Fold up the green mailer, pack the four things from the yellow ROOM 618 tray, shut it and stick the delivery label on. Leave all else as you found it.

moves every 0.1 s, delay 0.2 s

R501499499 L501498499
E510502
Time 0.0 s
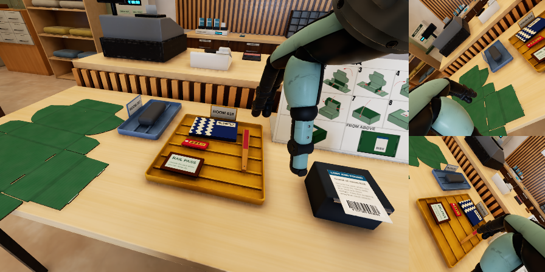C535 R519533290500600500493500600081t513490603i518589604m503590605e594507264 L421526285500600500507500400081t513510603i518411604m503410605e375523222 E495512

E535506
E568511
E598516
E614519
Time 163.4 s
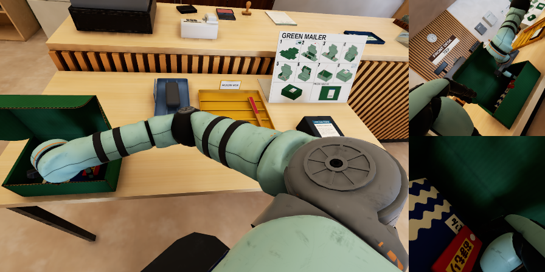C552 R425642322500600500491500600081t513490603i518589604m504588605e500589319 L382600251510592538476540411081t513510603i517411604m503411605e394570146 E459546

hold
hold
hold
hold
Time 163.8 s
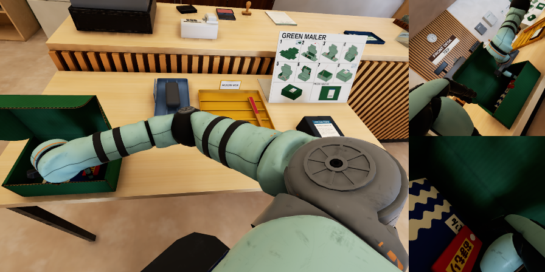C552 R425642322500600500491500600081t513489603i518589604m504590605e500589319 L382600251510592538476540411081t513510603i517411604m503411605e394570146 E459546

R502498500
hold
R502499500
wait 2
R502477498
R502459497e497484508
R502470498
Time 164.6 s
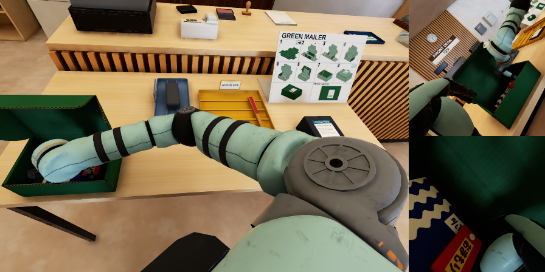C552 R426642322500600500491500600081t513489603i518589604m504590605e500589319 L382600251510592538476540411081t513510603i517411604m503411605e394570146 E459546

hold
hold
hold
R501498499
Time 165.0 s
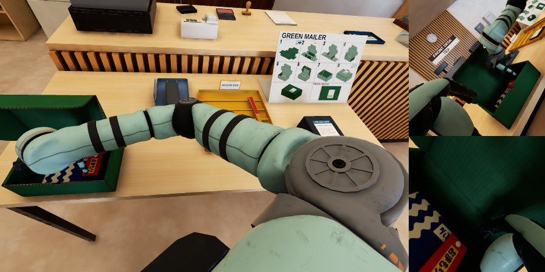C552 R426631322500600500491500600081t513489603i518589604m504590605e500585322 L382600251510592538476540411081t513510603i517411604m503411605e394570146 E459546

hold
hold
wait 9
R501484489500498500500
R503471476500495500500
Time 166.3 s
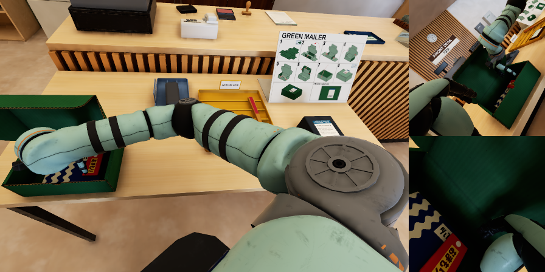C552 R426631321500600500491500600081t513489603i518589604m504590605e499585322 L382600251510592538476540411081t513510603i517411604m503411605e394570146 E459546

R511474467501492500500
R521484464500491500500
R535491474500491500500e512482518
R547495488500492500500e522469528
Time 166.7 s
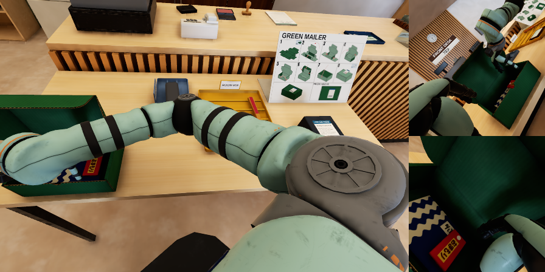C552 R430622308499600500480499598081t513489603i518589604m504590605e500582323 L382600251510592538476540411081t513510603i517411604m503411605e394570146 E459546

R552497499499492499500e531477528
R553497505499492498500e539492524
R551498512499494498500e547500521
R548498520499495499500e554503517
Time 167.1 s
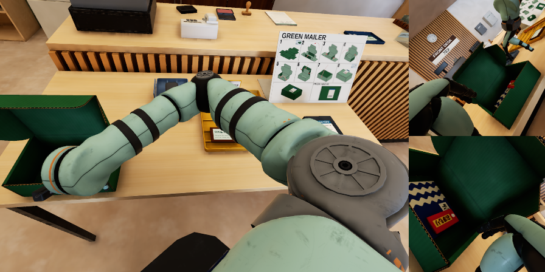C552 R451620306499600501468499595081t513489603i518589604m504590605e513574335 L382599251510592538476540411081t513510603i517411604m503411605e394570146 E459546

R546499526500495499500e561506513
R545500530500495499500e566508507
R543500531500498499500e564501503
R543500531500502499500
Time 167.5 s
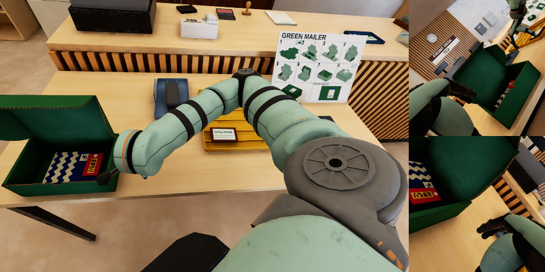C552 R471620317499600500460500592081t513489603i518589604m504590605e540576341 L382600251510592538476540411081t513510603i517411604m503411605e394570146 E459546

R542501530500505499500
R542501529501508500500
R543501530501509500500
R543501530500509500500
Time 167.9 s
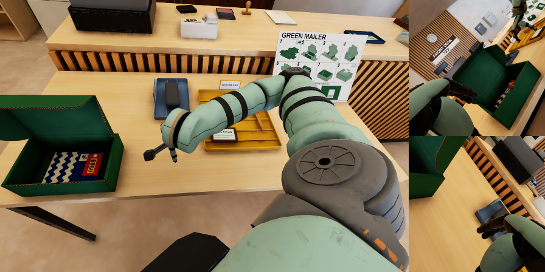C552 R487621328500600500464500593081t513489603i518589604m504590605e560572340 L382599251510592538476540411081t513510603i517411604m503411605e393570146 E459546

R542501530500508500500
R542501530500508500500
R542501529500509499500
R542500529500509499500
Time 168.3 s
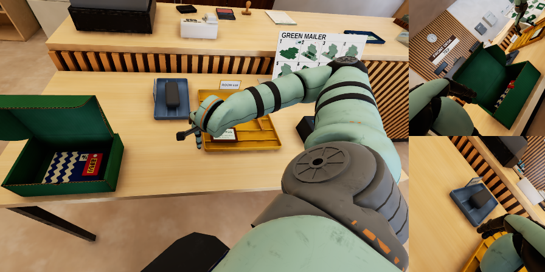C552 R508622343499600500478500598081t513489603i518589604m504590605e584557331 L382599251510592538476540411081t513510603i517411604m503411605e393570146 E459546

R542501530500508500500
R540503529501508500500
R533514522501507500500
R523525515500505500500
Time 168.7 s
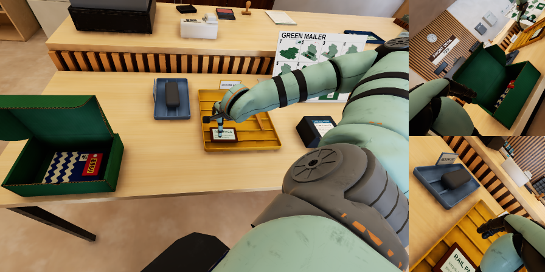C552 R524623355500600500489500599081t513489603i518589604m504590605e592546325 L382599251510592538476540411081t513510603i517411604m503411605e393570146 E459546

R512518507
R504505502
hold
hold
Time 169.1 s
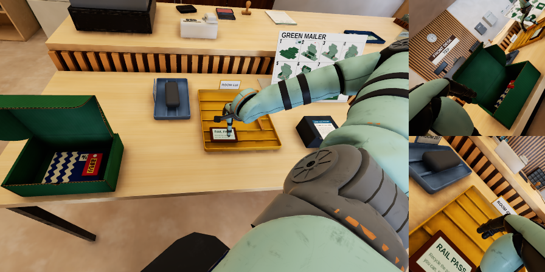C552 R532631361500600500495500600081t513489603i518589604m504590605e594545323 L382599251510592538476540411081t513510603i517411604m503411605e393570146 E459546

hold
hold
R500499499
R499499499
hold
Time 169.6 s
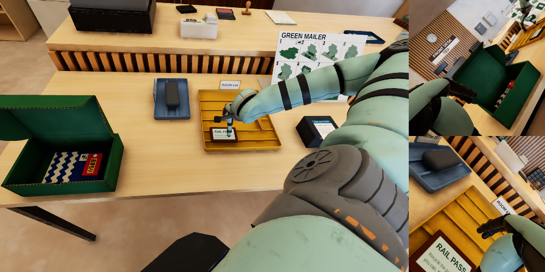C552 R532631361500600500495500600081t513489603i518589604m504590605e594546323 L382599251510592538476540411081t513510603i517411604m503411605e393570146 E459546

hold
hold
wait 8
R502518499
R502536499500499500500
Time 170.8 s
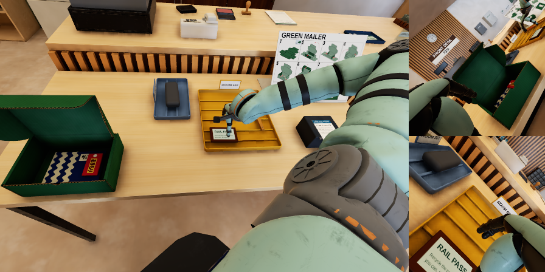C552 R532631361500600500495500600081t513489603i518589604m504590605e594546323 L382599251510592538476540411081t513510603i517411604m503411605e393570146 E459546

R502533499
R501521499
R501510499
R500502499
